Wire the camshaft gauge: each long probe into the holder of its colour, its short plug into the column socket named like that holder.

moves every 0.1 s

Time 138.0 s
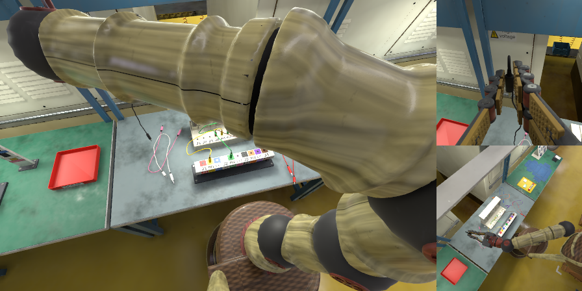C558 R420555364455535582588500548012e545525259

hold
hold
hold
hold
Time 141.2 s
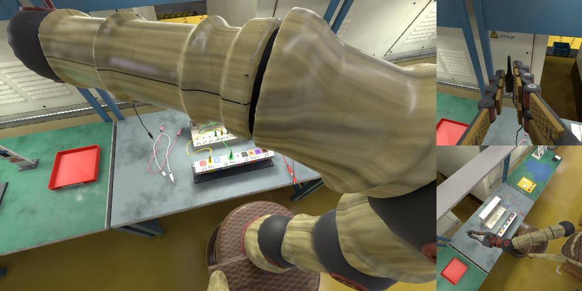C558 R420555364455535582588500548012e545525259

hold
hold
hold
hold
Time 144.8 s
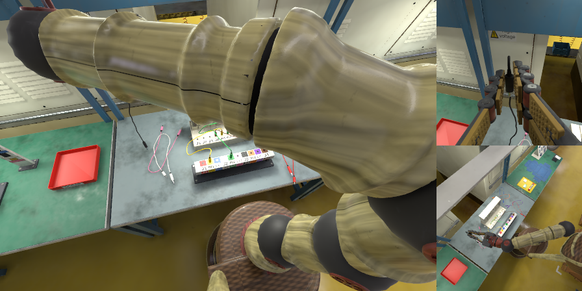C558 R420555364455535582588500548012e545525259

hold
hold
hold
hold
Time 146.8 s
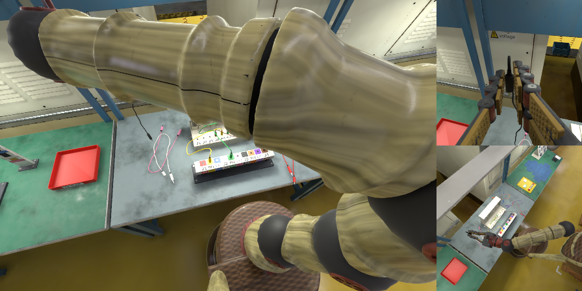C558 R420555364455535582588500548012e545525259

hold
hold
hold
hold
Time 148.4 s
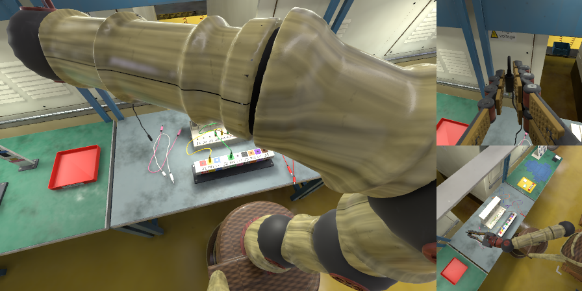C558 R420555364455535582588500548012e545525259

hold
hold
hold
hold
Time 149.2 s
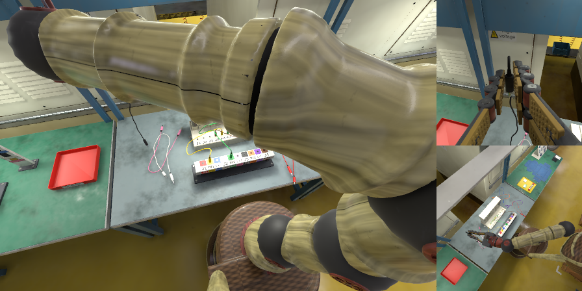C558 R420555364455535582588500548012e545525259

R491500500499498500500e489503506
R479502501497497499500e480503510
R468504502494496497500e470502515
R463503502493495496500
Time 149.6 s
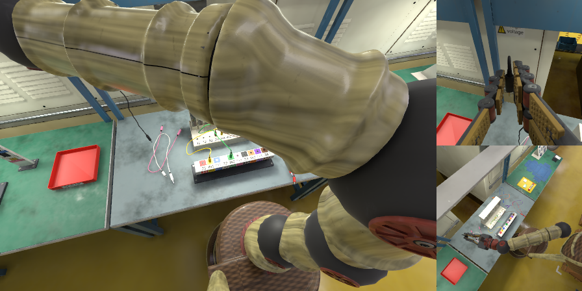C558 R410556365453541578585500552012e538525263

R462504502492495496500
R464506501491496496500
R471512501490497495500
R478518500490497495500
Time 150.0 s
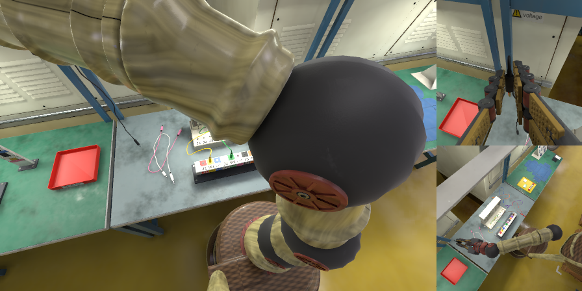C558 R396561365452554569583501556012e525526269

R489521500489497495500
R497518500488498494500
R503513500487499493500
R504510499485500492500
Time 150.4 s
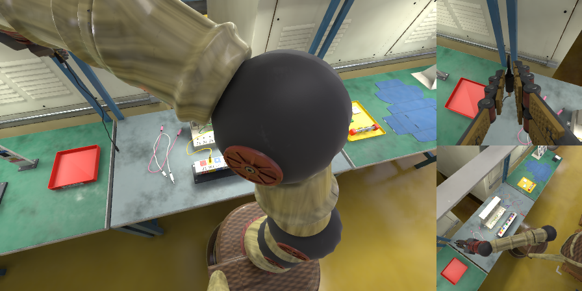C558 R394568365456569557582504558012e517528275

R503507499483501491500
R502506498481502489500
R501506498479503488500
R501506497477506489500
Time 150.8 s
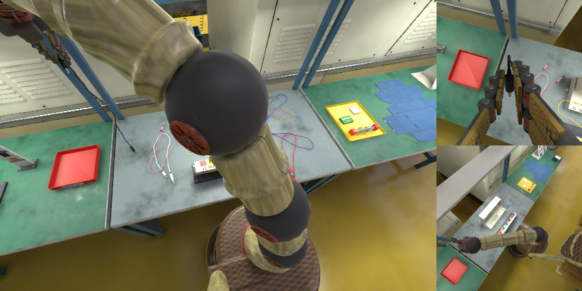C558 R394571365470588537584507554012e505534284

R502505497478508490500
R502505496481510491500
R502507496485510493500
R503511496488510495500
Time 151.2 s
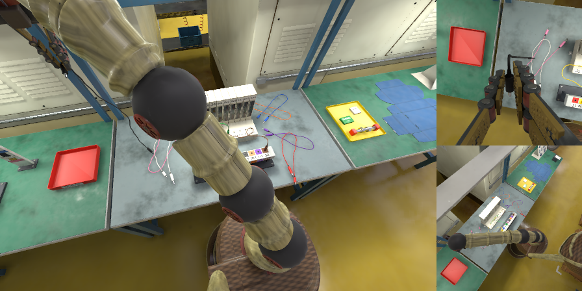C558 R394574363483597516591509541012e488548298

R505517496491511497500
R509524496493511498500
R513531496495511498500
R517536497496512499500
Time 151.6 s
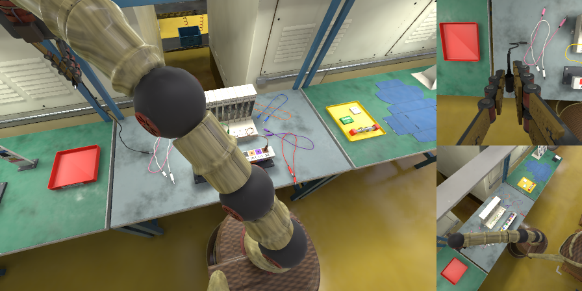C558 R397585362488599509596509526012e487549300

R522540497497513499500
R528543497498514499500
R535544496500514499500
R541544496502515499500
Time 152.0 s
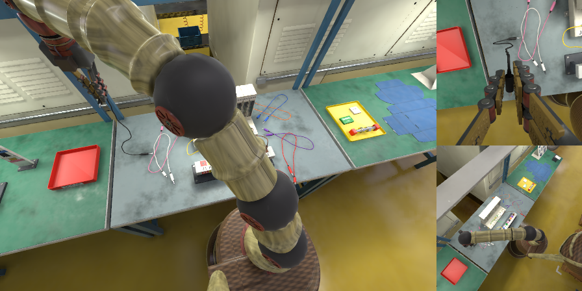C558 R406602362491599508599509508012e498541294

R545544497504515499500
R547544498505516499500
R547544499506517498500
R546544500507518497500
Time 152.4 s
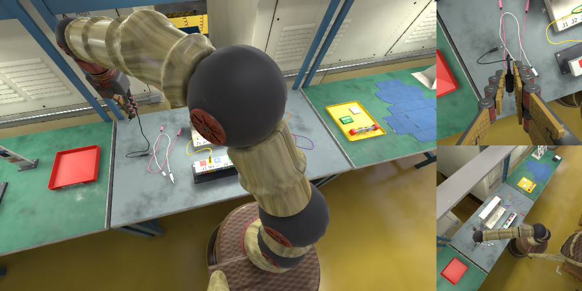C558 R426623362495598517598508483012e510534287

R546544504509518496500
R547543509510518495500
R549540511511518494500
R551539512512518493500
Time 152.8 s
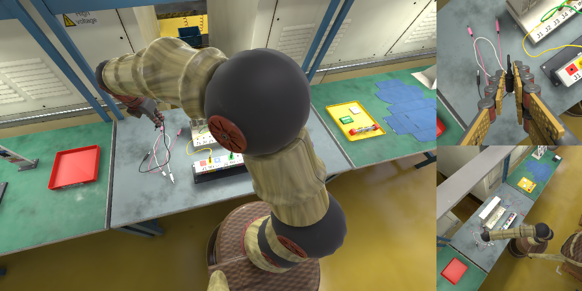C558 R442639365506596529593505463012e515533284

R552538511513519492500
R552537510513519490500
R553536510514519488500
R555534510515519487500
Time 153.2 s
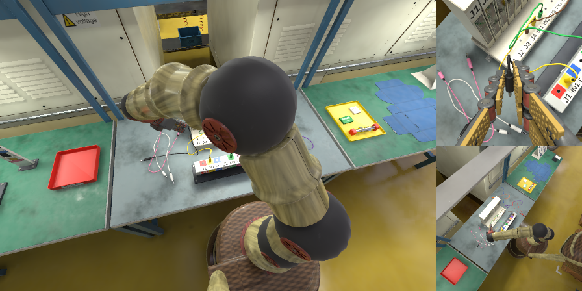C558 R463655369527587541581503441012e513537286

R556533509515519485500
R556532509514519483500
R549535517514519482500
R538538527514519481500
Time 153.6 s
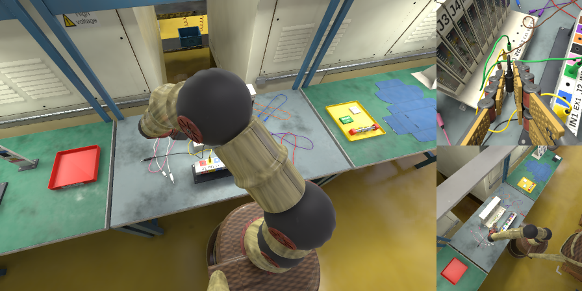C558 R486671376559567545560501420012e503547295

R520536533512517481500
R505531534510514482500
R497526532510513483500
R496528526509512483500
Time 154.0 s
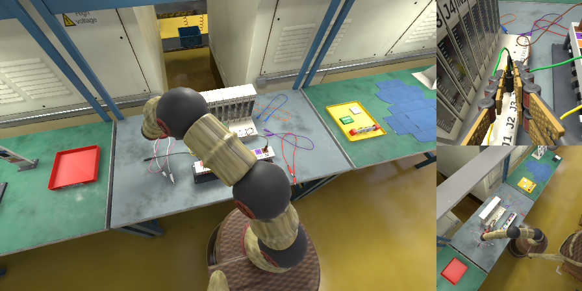C558 R489684388582544537542499409012e486571313

R497531519508512483500
R498533513507511483500
R499528507505509486500
R501521502504506489500
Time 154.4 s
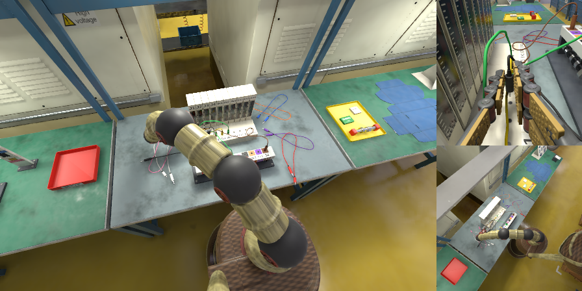C559 R488697393594523527528499404012e475600325

R501509499
hold
R501497499
hold
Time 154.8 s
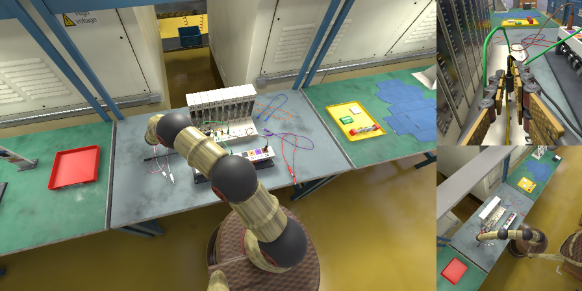C558 R488698393594520526527500404012e473605327

hold
Re503515498
hold
Re502513498
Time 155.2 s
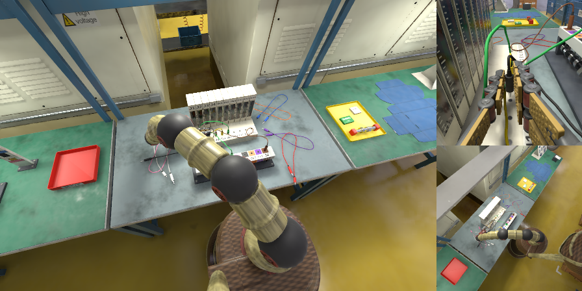C558 R488699393595519526527500404012e474606327

hold
hold
R500502499500500499500
R500505499500500498500
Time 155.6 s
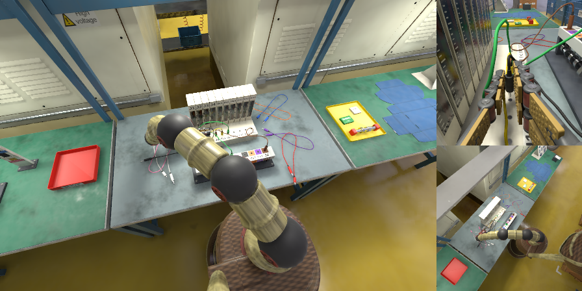C558 R487699393595519526527499404012e473607327

R501506499
R502503500
R503500500
R503500500
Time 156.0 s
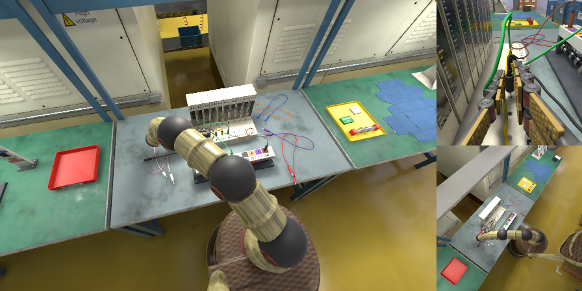C558 R488701393595518526527499404012e473609328

R503502500
R502503500
R501502499
hold
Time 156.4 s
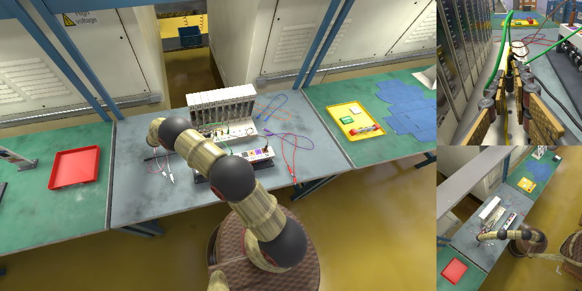C558 R488703393595517526527499404012e473611328

hold
hold
R501500499
R501501499
R501505499
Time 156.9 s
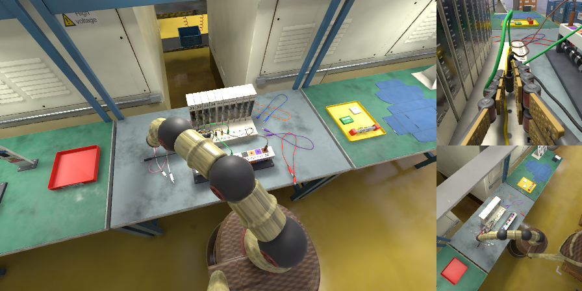C558 R488703393595517526527499404012e473611328

R501508500
R502511500
R502511500
R502510499
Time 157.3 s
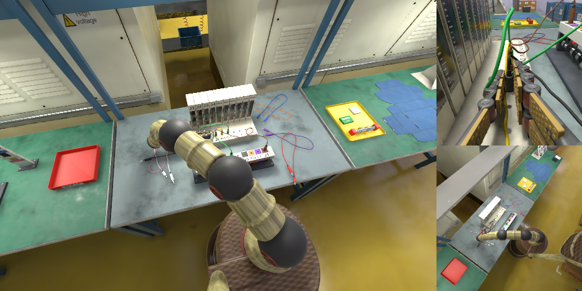C558 R488706394595516526526499404012e472615330

hold
hold
hold
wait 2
R501501499
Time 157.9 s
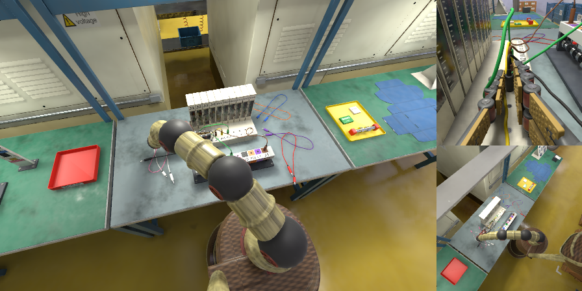C558 R487706394595516526526499404012e471615330

R501498499
R501497499
hold
R500497499
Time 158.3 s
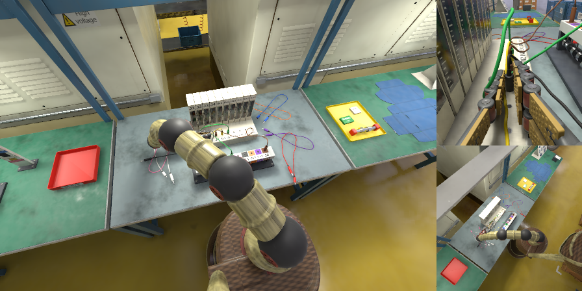C558 R488706393595517526527499404012e472613328

hold
hold
R500497499500500501511
R500498499
hold
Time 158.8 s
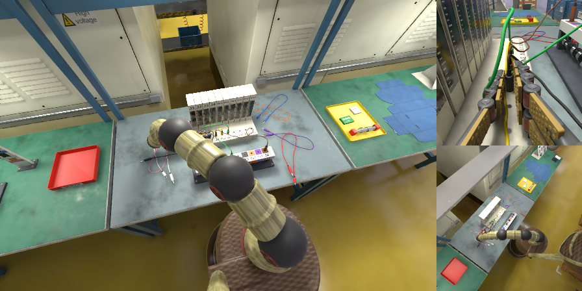C559 R488706393595518526527499404012e472613328

R499497499
R494493497
R489487496
R487477495
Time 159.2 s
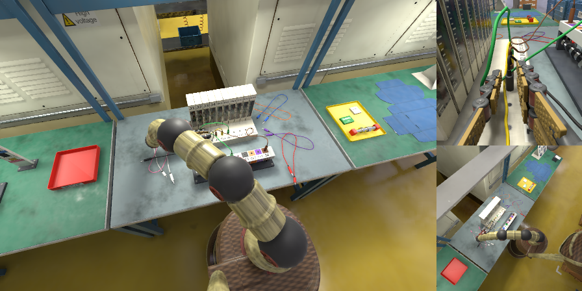C559 R486704393595518526527499404022e472612327

R487469495500500501516
R483473493498500508500
R477485490495501516500
R465497485492502524500
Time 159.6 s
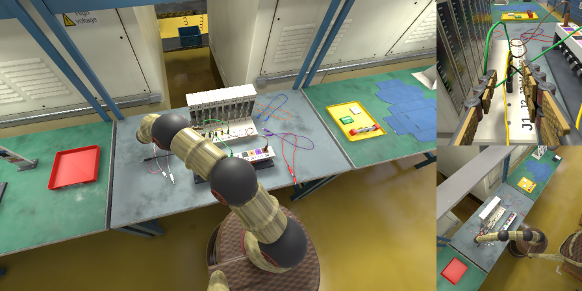C558 R480695390593525526527499404037e472601323

R455506481491502529500
R448511479491502531500
R446513478491502531500
R445513478491502531500
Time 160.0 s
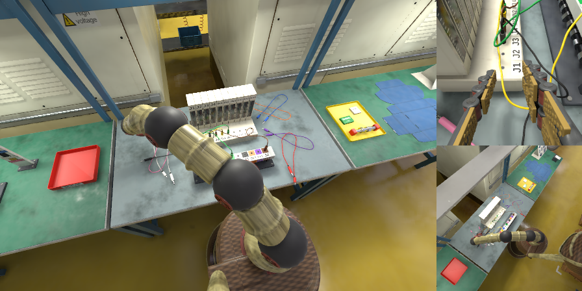C558 R458699382574565517525497403039e473589318

R444512478491502532500
R443512479490502532500
R443511479490502532500
R442510480490502532500
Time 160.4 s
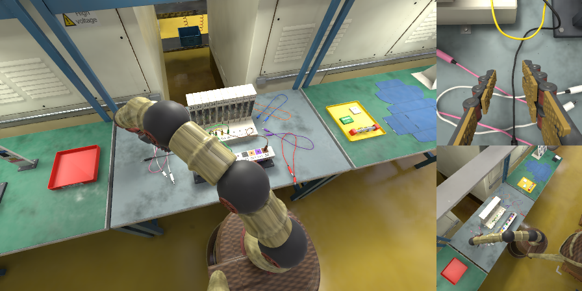C558 R435704374540591506524496403039e475581315

R443509480491502532500
R448508482491502530500
R456508484492502527500
R469508490494501521500
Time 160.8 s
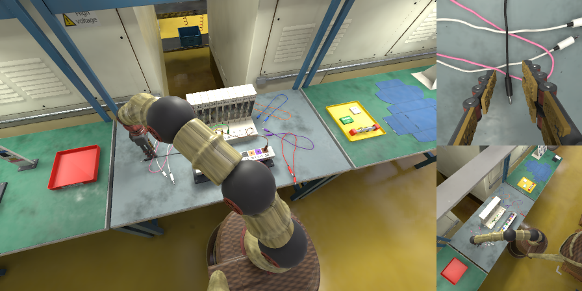C558 R413708367502600494524494403039e479578315

R482509494496501515500
R493506498497500508500
hold
hold
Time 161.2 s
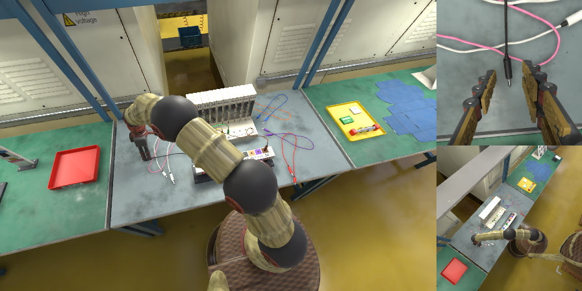C558 R408711365489599490524493403039e480579317

hold
hold
hold
R501504499500499500482
R501509499500498501500
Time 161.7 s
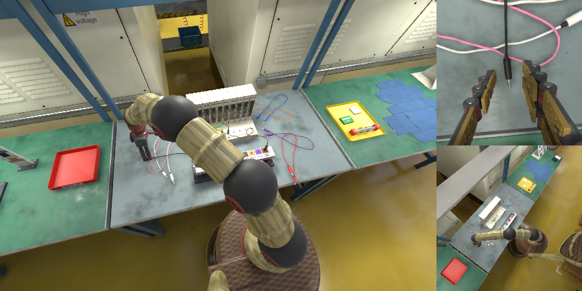C558 R408711365488599490524493403039e480580317

R501513499500497501500
R501513500501497500500
R500514500501498500500
R499514499
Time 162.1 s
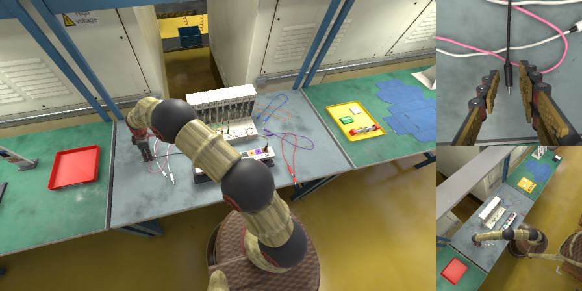C558 R408718365489599490528493404026e478584318

R499513497
R499511497
R500507498
R501504499
